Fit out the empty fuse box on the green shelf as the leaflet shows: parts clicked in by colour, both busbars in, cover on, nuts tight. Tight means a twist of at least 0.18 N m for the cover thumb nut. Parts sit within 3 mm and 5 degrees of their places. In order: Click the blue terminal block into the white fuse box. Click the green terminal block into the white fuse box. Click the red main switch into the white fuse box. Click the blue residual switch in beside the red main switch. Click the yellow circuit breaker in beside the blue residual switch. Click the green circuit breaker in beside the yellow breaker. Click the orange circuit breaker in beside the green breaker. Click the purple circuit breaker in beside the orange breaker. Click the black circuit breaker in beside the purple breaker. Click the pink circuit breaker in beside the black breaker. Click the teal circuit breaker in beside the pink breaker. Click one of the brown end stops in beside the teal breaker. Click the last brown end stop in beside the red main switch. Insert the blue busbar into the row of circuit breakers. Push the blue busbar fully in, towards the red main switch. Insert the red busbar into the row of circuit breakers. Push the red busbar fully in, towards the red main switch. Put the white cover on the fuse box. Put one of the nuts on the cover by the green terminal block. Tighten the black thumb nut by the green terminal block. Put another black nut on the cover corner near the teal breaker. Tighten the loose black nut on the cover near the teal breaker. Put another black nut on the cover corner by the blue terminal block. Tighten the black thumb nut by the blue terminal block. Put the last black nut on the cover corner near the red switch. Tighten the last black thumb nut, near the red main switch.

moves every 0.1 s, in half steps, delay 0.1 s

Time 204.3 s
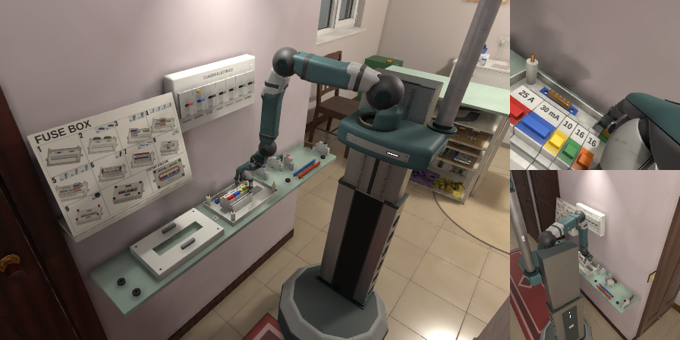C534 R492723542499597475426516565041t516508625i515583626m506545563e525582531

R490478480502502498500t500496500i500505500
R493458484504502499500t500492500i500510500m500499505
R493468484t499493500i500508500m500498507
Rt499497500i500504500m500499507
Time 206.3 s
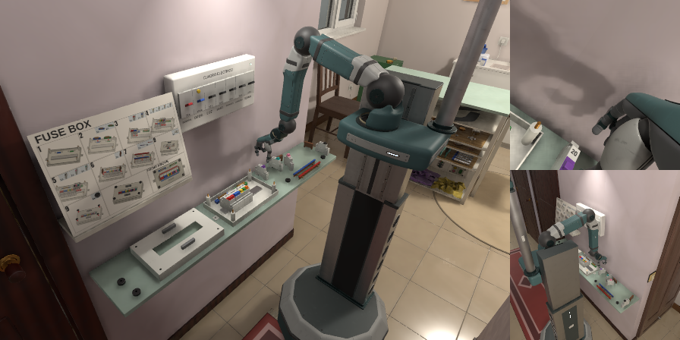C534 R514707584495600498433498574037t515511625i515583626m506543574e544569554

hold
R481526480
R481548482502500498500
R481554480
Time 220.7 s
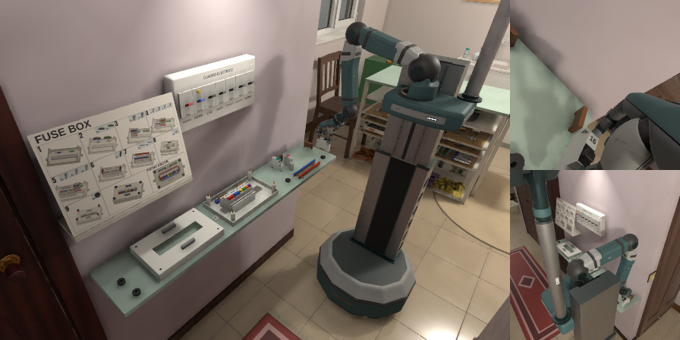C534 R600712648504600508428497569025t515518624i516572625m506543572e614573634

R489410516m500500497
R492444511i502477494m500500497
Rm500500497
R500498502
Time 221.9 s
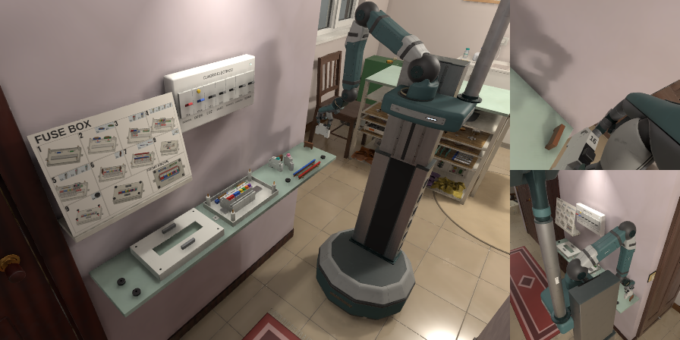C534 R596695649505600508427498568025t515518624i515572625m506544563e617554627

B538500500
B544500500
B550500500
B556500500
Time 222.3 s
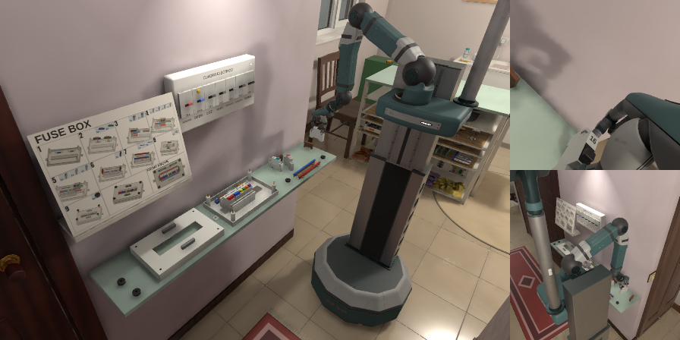C534 R586695638505600508427498568025t515518624i515572625m506544563e607554615

B561500500
B564500500
B568500500
B571500500
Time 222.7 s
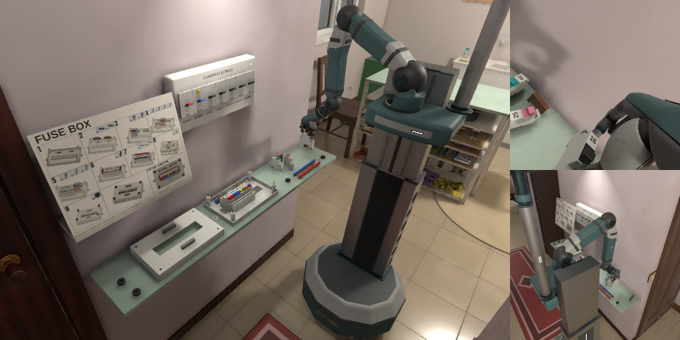C534 R569695619505600508427498568025t515518624i515572625m506544563e591554596

B573500500
B573500500
B574500500
B572500500
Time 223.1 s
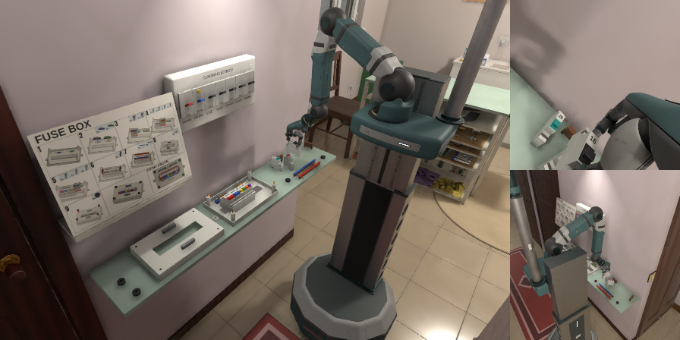C534 R549695596505600508427498568025t515518624i515572625m506544563e570554573

B571500500
B569500500
R480506478502500498500 B566500500
B561500500
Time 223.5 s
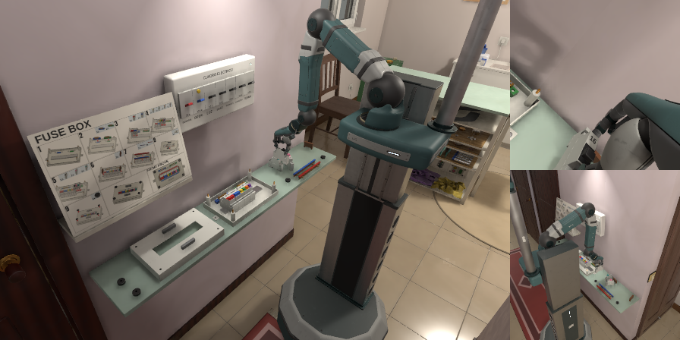C534 R534694578503600507427498568025t515518624i515572625m506544563e551555551

B557500500
B550500500
B543500500
B536500500
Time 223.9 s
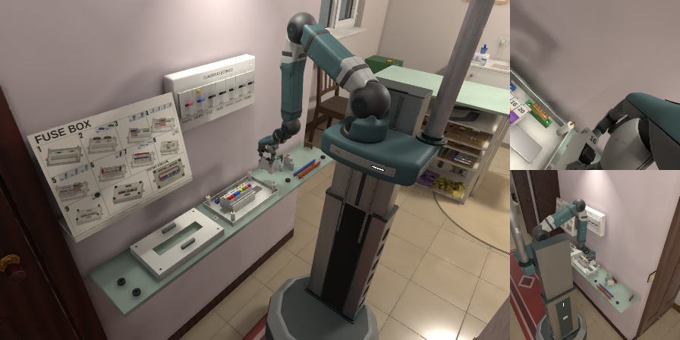C534 R516695558504600508427498568025t515518624i515572625m506544563e534555533

B530500500
B525500500
B518500500
hold
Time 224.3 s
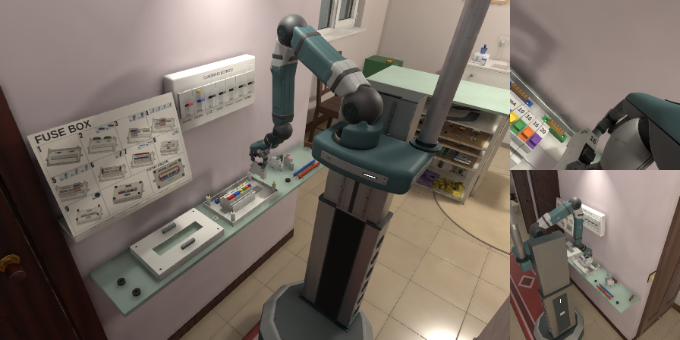C534 R507695548504600508427498568025t515518624i515572625m506544563e526555523

hold
hold
hold
hold
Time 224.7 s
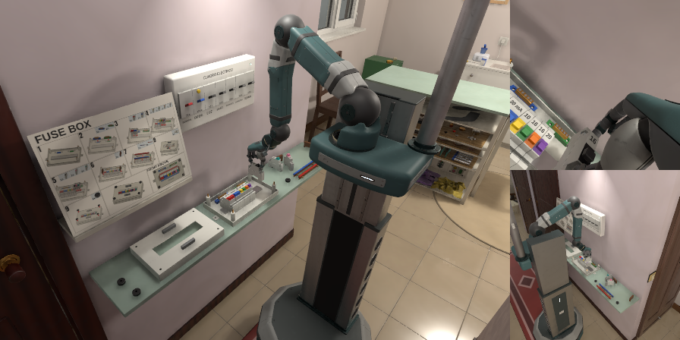C534 R506695546504600508427498568025t515518624i515572625m506544563e524555522

hold
hold
R471530482
R462558485500502498500
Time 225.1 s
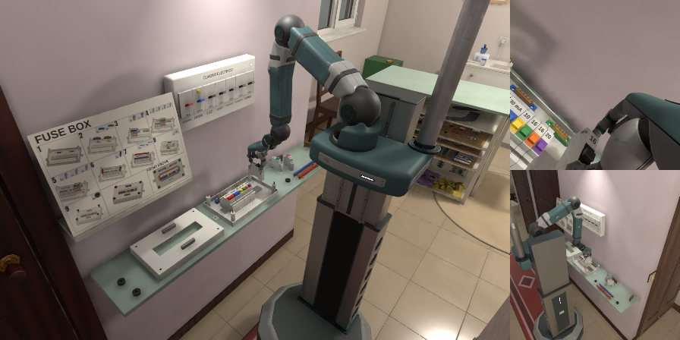C534 R506695546504600508426498568025t515518624i515572625m506544563e524555522

R456570485498502498500
R458568486
R464558485
R467542483
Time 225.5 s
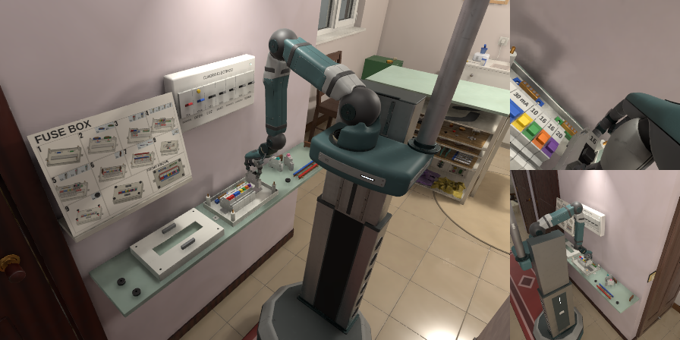C534 R502708548504600506427499568025t515518624i515572625m506544563e520568525

R471524480
R476510479502502498500
hold
R478500479
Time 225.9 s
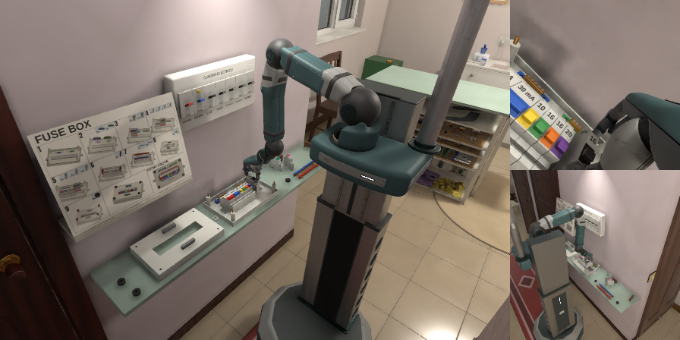C534 R501714548504600506426499568025t515518624i515572625m506544563e519574526

R478502479
R474508475500500498500
R473514470
R473516472
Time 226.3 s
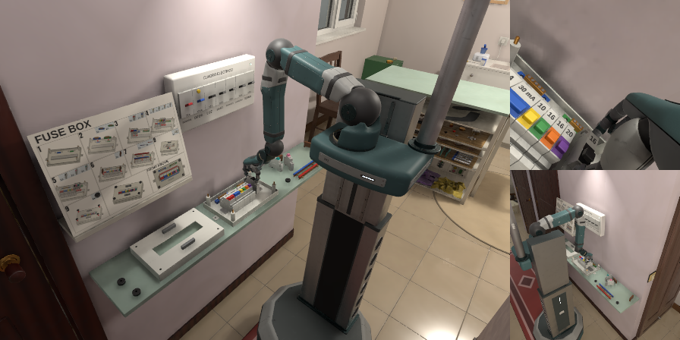C534 R501714548504600506426499567025t515518624i515572625m506544563e518574526

R472514474
R474514477
R478514477
R478514477502502498500
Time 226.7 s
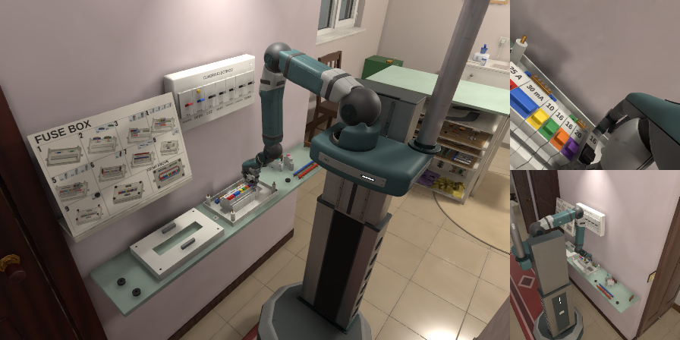C534 R500717547504600505426499567025t515518624i515572625m506544563e517577526

R478514477
R478516479
R479518480
R479518480
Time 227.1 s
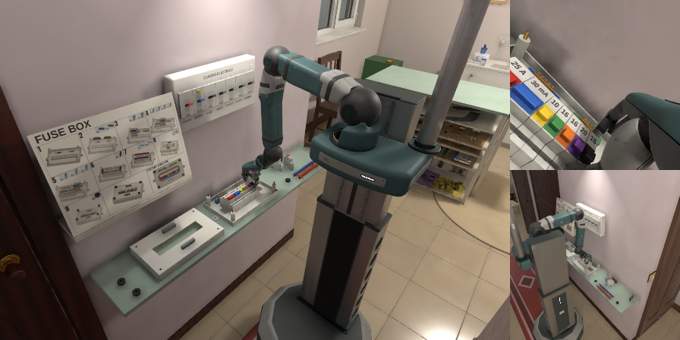C534 R499720547503600506426499567025t515518624i515572625m506544563e517580526

R479520480
R478520479
hold
hold
R480512478
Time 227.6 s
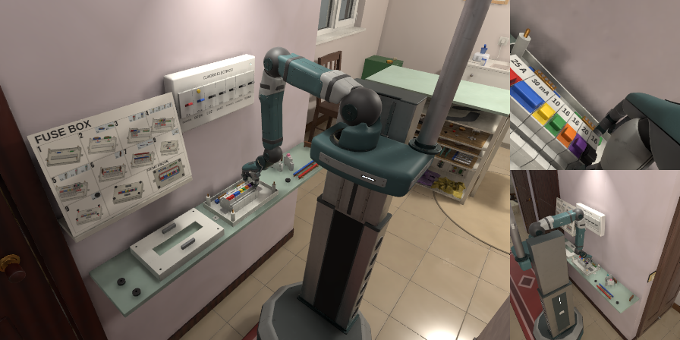C534 R499720547503600506426498567025t514518624i515572625m506544563e517581526

R478506477
R478504479
R479502480
R480500478
R478498477
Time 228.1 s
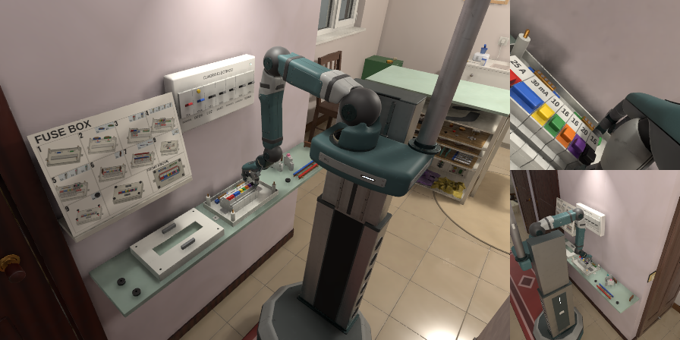C534 R499720547503600506426499567025t515518624i515572625m506544563e517580526

R478496479
hold
R479494480
hold
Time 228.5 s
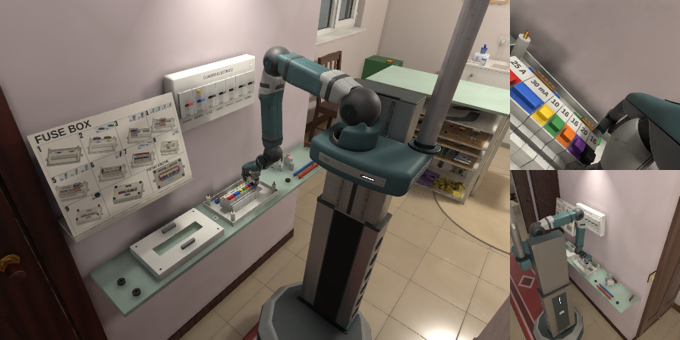C534 R499720547503600505426499567025t515518624i515572625m506544563e517580526

R478494479
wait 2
R478498479t501518497i502482496
R479500480t501506499i501494499
Rt500499500i500501500
R479496480t500497500i500503500
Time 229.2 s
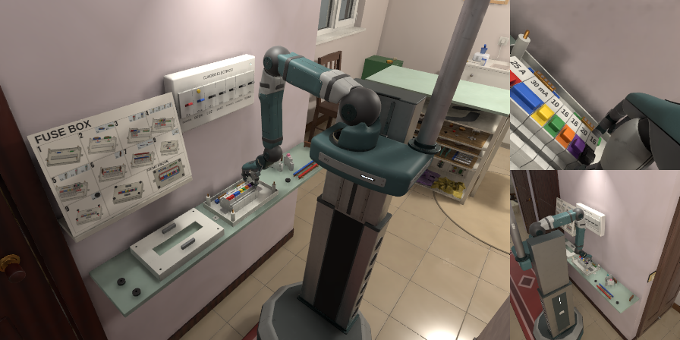C534 R499720547503600506426499567026t515517624i515573626m506544563e517580526

R479476480503496494500t500495500i500505500
R480458478504492491500t500492500i500511500m500499505
R480468478t500495500i500508500m500500506
Ri500504500m500500506
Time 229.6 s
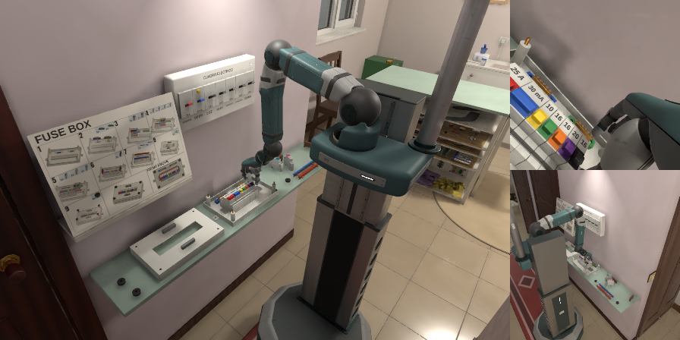C534 R500714547506600507423500564037t514511625i515581626m506544566e517575525

Rt501501500m500500506
Rm500500505
R478500479501498494500t500494500i500506500
R479492480503484484500t500489500i500511500
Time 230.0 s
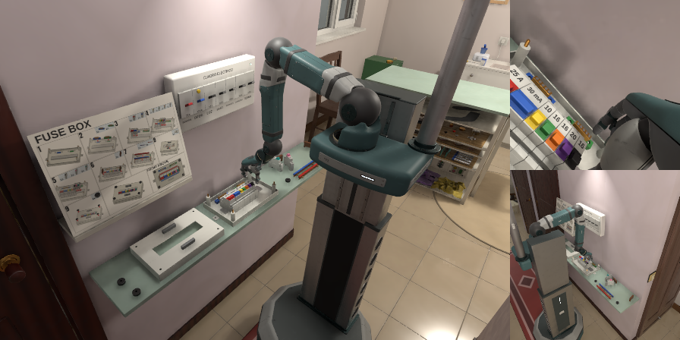C534 R500713547506600507423501564038t515510625i515583626m506544573e518573525

R481482480507468473500m500500501
R485480481508458467500
R485484481507456465500
R487486481504456466500
